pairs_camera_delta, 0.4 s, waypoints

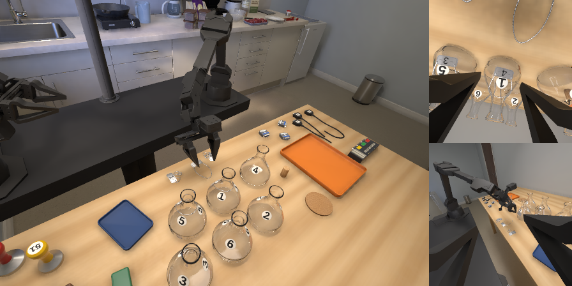R -377 -93 495, 92 8 39, 27 60 -75, 66. L -26 56 661, 24 95 21, 83 -31 47, 57. Camera 591, 9 -74 -67

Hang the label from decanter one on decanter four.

R: position x=+0 y=+0 z=+0 rotation rx=-0.1 ry=+0.0 rz=+0.0 | L: position x=+31 y=+58 z=+9 rotation rx=+1.1 ry=+0.0 rz=-1.9
